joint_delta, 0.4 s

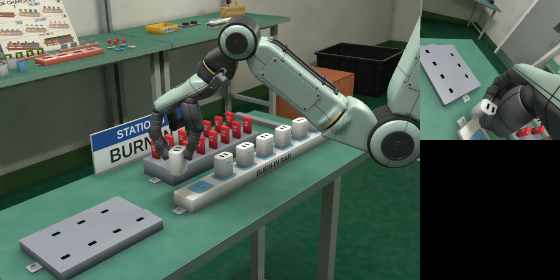R joints -17 11 119 -6 -92 9, 583 155 137, 0 1 -100, 99 12 1, 24, tips 20 36 148, 31 79 150, 9 79 149, -13 51 67. Torso joints 677. Camera 119 976 540, 40 -84 -38, -91 -42 -3

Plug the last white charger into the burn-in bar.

R474474514353463689485t503529489i498484495m499485494r500500500
